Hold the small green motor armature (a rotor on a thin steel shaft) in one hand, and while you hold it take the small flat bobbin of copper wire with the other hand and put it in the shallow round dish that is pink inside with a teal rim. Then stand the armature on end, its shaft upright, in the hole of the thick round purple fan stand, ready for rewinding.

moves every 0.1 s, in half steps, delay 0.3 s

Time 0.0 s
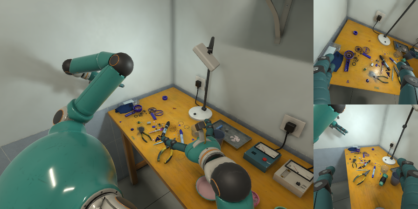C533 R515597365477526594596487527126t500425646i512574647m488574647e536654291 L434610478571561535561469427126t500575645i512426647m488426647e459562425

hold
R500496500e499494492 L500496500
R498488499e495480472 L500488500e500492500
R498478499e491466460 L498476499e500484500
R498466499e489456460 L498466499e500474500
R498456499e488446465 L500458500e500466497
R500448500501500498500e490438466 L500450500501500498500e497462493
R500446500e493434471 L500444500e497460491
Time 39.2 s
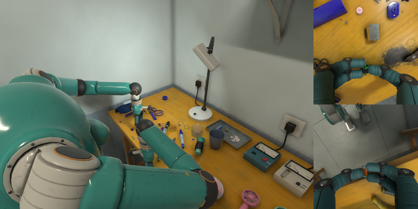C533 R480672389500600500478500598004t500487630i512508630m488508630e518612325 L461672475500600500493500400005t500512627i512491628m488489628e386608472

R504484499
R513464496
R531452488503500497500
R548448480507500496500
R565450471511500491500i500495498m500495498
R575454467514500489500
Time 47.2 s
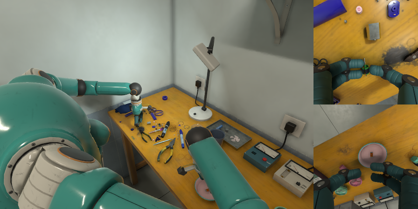C533 R533644353522597514477491597016t500483629i512516631m488516631e527580271 L461672475500600500493500400010t500515626i512489627m488487627e386608472

L499472501503490506500m500499501
L499478501506480514500t500500501i500498501
L499484499509476520500t500500501i500498501m500500501
L500486500510474521500t500500501i500498501
L500488500509472523500i500499501
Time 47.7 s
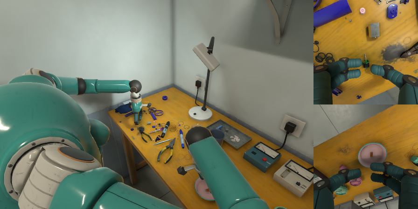C533 R533644353522597514477491597016t500483629i512516631m488516631e527580271 L460667475495600502500502400016t500518628i512485629m488484629e388606473

L499490501509472523500e544486501
L497490500509474523500e544476504
L499488501510474521500e541472504
L499488501509474520500e540474502
L499490501507476518500e538476501
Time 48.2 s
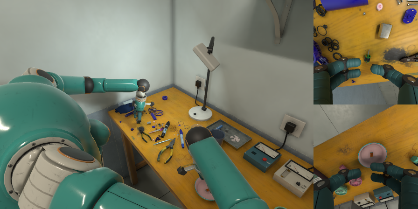C533 R533644353522597514477491597016t500483629i512516631m488516631e527580271 L459664475474597505524512404017t500518629i512483630m488483630e399604473

L499492501507478515500e533478501
L499492501506482514500e527478501
L499496501503490508500e517486500
L500498500
hold
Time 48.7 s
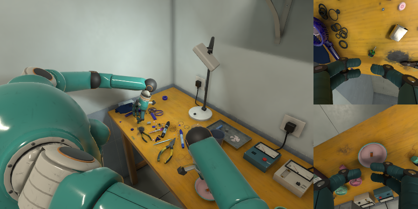C533 R533644353522597514477492597016t500483629i512516631m488516631e527580271 L458661475458591504541523412017t500518629i512483630m488483630e409597473

hold
Lm500506502
hold
Lm500511493
Lm500511493
Lm500511492
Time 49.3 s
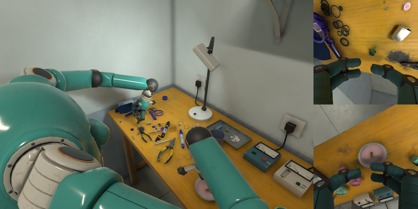C533 R533644353522597514477491597016t500483629i512516631m488516631e527580271 L458661475457590504542524412016t500518629i512483630m488485631e410596473

Lm500510492
Lm500510491
Lt500501500m500509491
Lm500508491
Lm500508490
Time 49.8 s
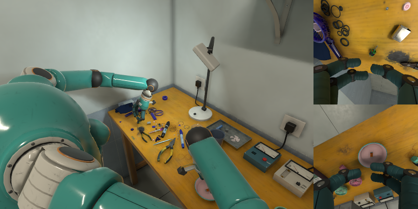C533 R533644353522597514477491597016t500483629i512516631m488516631e527580271 L458661475457590504542524412008t500517629i512483630m488501621e409596473

Lm500507490
Lm500507491
L500502500m500503496
L500518497500496500500m500503497e504500499
L500534497501492499500m500503497e507500499
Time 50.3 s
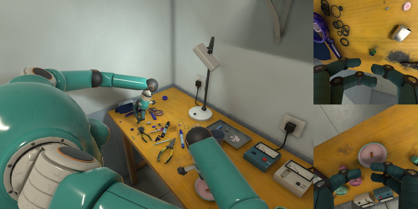C533 R533644353522597514477491597016t500483629i512516631m488517631e527580271 L458661475457590504542524412003t500518629i512483630m488513607e409596473

L501536499501492499500e507504496
L501530499500494500500m500503497e506510494
L500524497500496500500m500502497
L500520497m500502497
L500510500m500502497
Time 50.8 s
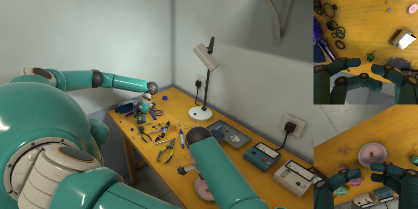C533 R533644353522597514477491597016t500483629i512516631m488516631e527579271 L459667475458590502546524415001t500518629i512483630m488517602e411597472

Lm500502497
Lm500502498
hold
Li500503501
hold
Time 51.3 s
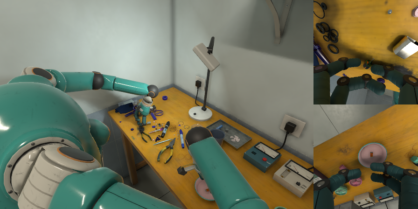C533 R533644353522597514477491597016t500483629i512516631m488517631e527580271 L459670475458591502547524415000t500518629i512483630m488520598e411599472

Li500504500
Li500504499
Li500504498
Li500504499
Li500504499
Lt500500501i500504499
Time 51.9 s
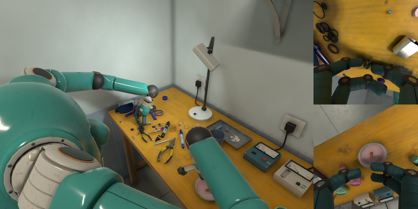C533 R533644353522597514477491597016t500483629i512516631m488516631e527580271 L459670475458591502547524415000t500518629i512488630m488521597e411599472

L500502500i500504499
Li500504499
Li500504498
Li500504498
hold
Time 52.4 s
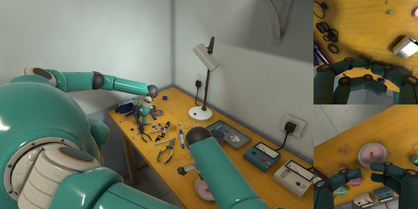C533 R533644353522597514477491597016t500483629i512516631m488516631e527580271 L459670475458591502547524415000t500518629i512493629m488521597e411599472

hold
hold
hold
hold
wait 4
Lt500501501
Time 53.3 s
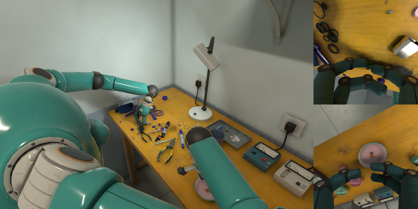C533 R533644353522597514477491597016t500483629i512516631m488516631e527580271 L459670475458591502547524415000t500518629i512493629m488521597e411599472

L500498500
L500482500
L501462501
L510440507t500499500i500502499e504462513
L517430511501500499500e509454514
L521444518503494489500
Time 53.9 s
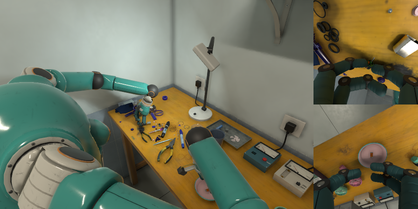C533 R533644353522597514477491597016t500483629i512516631m488516631e527580271 L459667475458591502547524415000t500519630i512495629m488521597e410597473

L526470522504488476500t500499499
L529484528505486469500i499501499
L531488528505486466500i499501499
L536490529505484466500
L540490531507484465500
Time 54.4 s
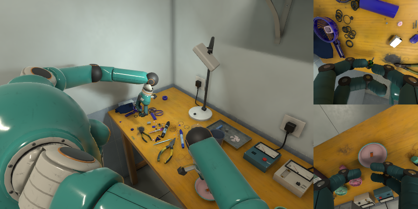C533 R533644353522597514477491597016t500483629i512516631m488516631e527580271 L464654479469595502555520419000t500519630i512495629m488521597e408589477

L540492534508486466500
L540492536507486465500
L537494539507484465500
L531494542508484466500
L529498542511484469500
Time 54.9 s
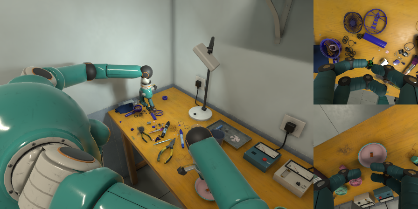C533 R533644353522597514477491597016t500483629i512516631m488517631e527580271 L475651488500600506569504428000t500519629i512494629m488521597e400589478

L526500545515484470500
L520502548520484472500
L517504551521484473500
L515506554521484473500e476508499
L512506556521482473500
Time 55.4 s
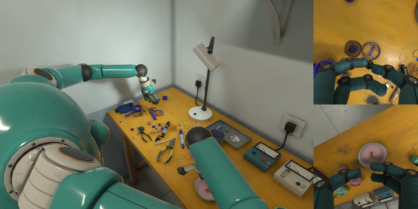C533 R533644353522597514477491597016t500483629i512516631m488516631e527580271 L484650500527594518578489439000t500519629i512494629m488521597e393591479

L510506555521482473500
L510508552521484473500
L510506549521484476500e490536487
L510506541518486479500e494548480
L509506531517488480500e494554477
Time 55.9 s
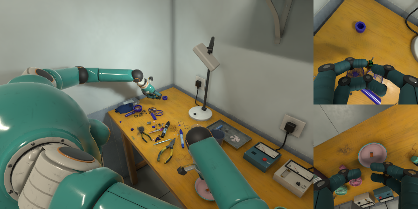C533 R533644353522597514477491597016t500483629i512516631m488516631e527580271 L488651515544580540583480449000t500519629i512494629m488521597e389595478

L506508525515488481500e494556475
L504508518514488483500e497556472
L506506517513490484500e501552470
L504516524508494491500e511542472
L505528530e520532477
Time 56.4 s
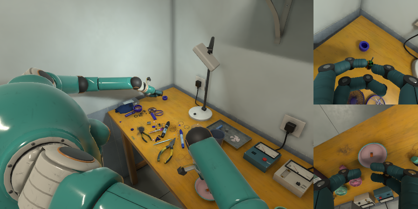C533 R533644353522597514477491597016t500483629i512516631m488516631e527580271 L490652525552563557585471456000t500519629i512494629m488521597e388609472

L506530520501500499500e520528477
L504532507e514530477
L501518501e508520486
hold
hold
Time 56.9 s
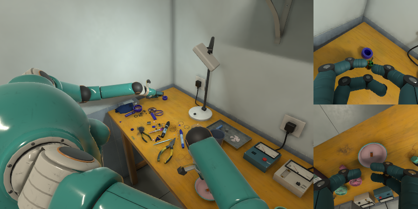C533 R533644353522597514477491597016t500483629i512516631m488516631e527579271 L491658531553558562585468457000t500519629i512494629m488521597e392618465

hold
L511502517506504503500e518502496
L524504532510508504500e540502491
L531504536511508506500e549500492
L530506535513508507500e549496492
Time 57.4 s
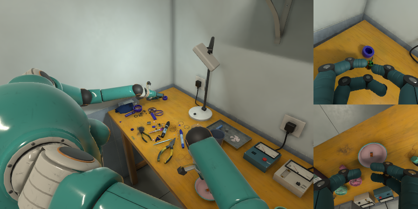C533 R533644353522597514477491597016t500483629i512516631m488516631e527580271 L492659531553557562585469457000t500519629i512494629m488521597e393619464

L524506532511508506500e547490495
L521502530509506503500e541484498
L520506522e538484501
L514508517501500501500
L509502511
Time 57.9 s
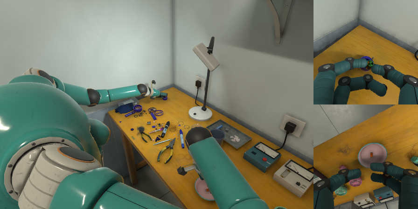C533 R533644353522597514477491597016t500483629i512516631m488516631e527579271 L499660541555553564582478448000t500519629i512494629m488521597e406617463

hold
hold
hold
L499504499
L497508497
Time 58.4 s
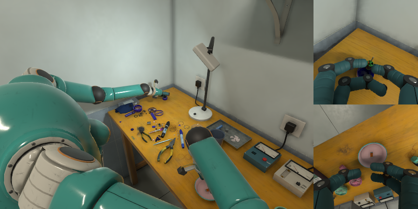C533 R533644353522597514477491597016t500483629i512516631m488516631e527580271 L502662544555553565582479447000t500519629i512494629m488521597e410615463

L497508497
L500508500
L500508500
hold
L500502500
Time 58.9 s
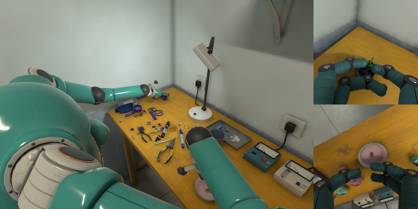C533 R533644353522597514477491597016t500483629i512516631m488516631e527580271 L501663544555553565582479447000t500519629i512494629m488521597e410616462

hold
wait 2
Lt500503502i500501500
Li500501500
Li500499500
Lt500503502i500499500
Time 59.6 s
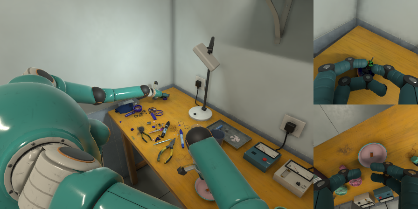C533 R533644353522597514477491597016t500483629i512516631m488516631e527580271 L501664544555553565582479447000t500519629i512494629m488521597e411616462

hold
hold
Lt500502501
Lt500502501
hold
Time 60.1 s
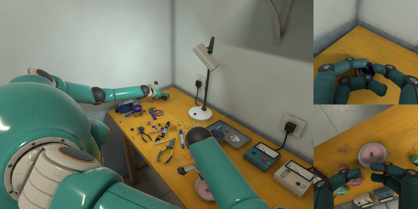C533 R533644353522597514477491597016t500483629i512516631m488516631e527580271 L501664544555553565582479447000t500525633i512494629m488521597e411616462

Lt500501501
Lt500501501
Lt500501501
L499498499t500501501
L496486496t500501501
L491472492t500501501
L487466485t500501501
L483468478t500501501
L481472479t500501501
L484478482t500501501
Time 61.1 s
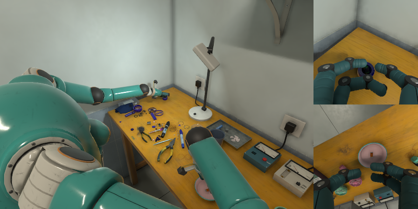C533 R533644353522597514477491597016t500483629i512516631m488516631e527580271 L500660542555553565582479447002t500527635i512494629m488521597e405617463

L491486489t500501501
Lt500501501
Lt500501501
Lt500501501
R500498500 L501498501t500501501
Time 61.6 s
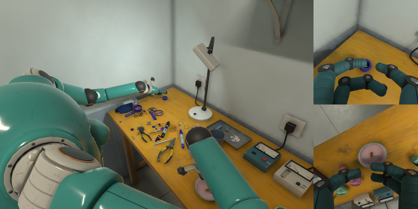C533 R533644353522597514477491597016t500483629i512516631m488516631e527580271 L496654538555553565582479447004t500528637i512494629m488521597e399619464

L501496501t500501501
R501496501e506496500 Lt500501501e494504511
Re508502500 L500498500e490514516
Re510510498 L500500500e490522518
Re511512497 Le490524518
R501496499e513516498 Le489530520
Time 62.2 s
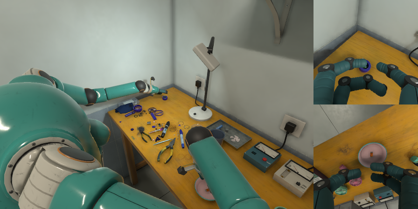C533 R533644353522597514477491597016t500483629i512516631m488516631e528580271 L496654538555553565582479447006t500530638i512494629m488521597e398620465

Re513518498 Le490534521
Re511520500 Le492534523
R500498500e510522501 L500494503e493532521
Re508522500 L500498503e496532518
Re507522501 L501498501e497530517
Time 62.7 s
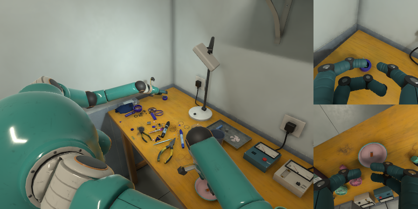C533 R533644353522597514477491597016t500483629i512516631m488516631e531584271 L496654538555553565582479447006t500531638i512494629m488521597e395628471

R501500501e507522501 Le497530517
Re506522503 Le499528516
R500502500e504522501 L500500500e500524514
Re504518501 Le500518511
Re503516503 L500502500e501516507
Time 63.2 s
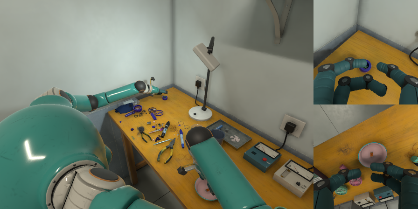C533 R533644353522597514477491597016t500483629i512516631m488516631e533591271 L496654538555553565582479447006t500531638i512494629m488521597e395636475

R500502500e501512501 Le501512504
Re501510501 L500504500e501510504
hold
hold
hold
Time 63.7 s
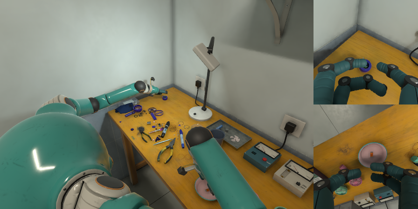C533 R533644353522597514477491597016t500483629i512516631m488516631e534594272 L496654538555553565582479447006t500531638i512494629m488521597e395640478

hold
hold
L501502501500502503500t500498499i500497501m500499503
L503502503501514507500t500499492i500479502m500472527
L504502504504526510500t500500492i500479502m500453532
L504504504506532514500i500482501m500456526
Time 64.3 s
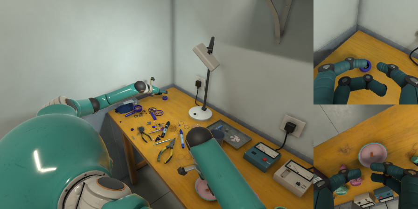C533 R533644353522597514477491597016t500483629i512516631m488516631e534594272 L496654538555553565582479447006t500531638i512494629m488521597e395640478

L507504504507532515500i500491500m500470512
L509502506506534514500m500485504
L506504506506534514500i500498500m500493501
L506502506506534514500
L507502504507534515500
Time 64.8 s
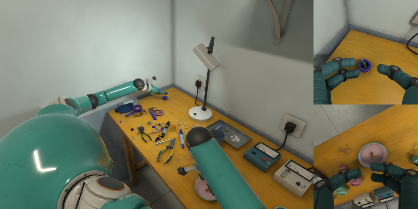C533 R533644353522597514477491597016t500483629i512516631m488516631e534594272 L498655539563557553568492428039t500530630i512472631m488476630e392633481

L507502504507532515500t500500499m500499500e509470511
L506502506506532514500
L506502506506534514500
L507502504509534514500
L506502503509534514500
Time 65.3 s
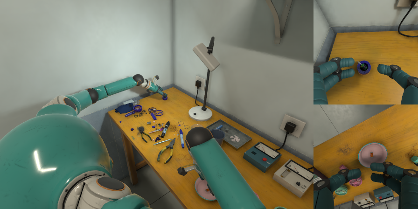C533 R533644353522597514477491597016t500483629i512516631m488516631e534595272 L500655540568563537544505410042t500530630i512471631m488471630e394626484

L506502503507534515500
L507502504507534515500
L507502504506534514500
L506500503506532514500
L504500501507530513500
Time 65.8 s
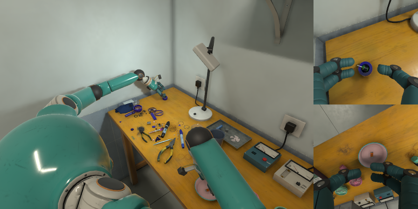C533 R533644353522597514477491597016t500483629i512516631m488516631e534595272 L502656541568570520513516402042t500530629i512471631m488471630e403623485

L504500504507526513500
L507504504504520510500
L509514503503512506500
L509522503
L506516503
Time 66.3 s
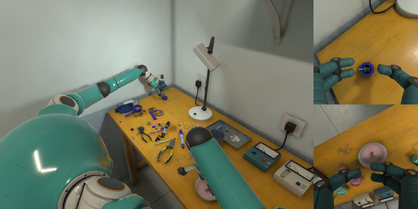C533 R533644353522597514477491597016t500483629i512516631m488516631e534595272 L503656541563577507484522404042t500530629i512471631m488471630e416618484

hold
hold
L499500501
L500502503
L500510506489496500500
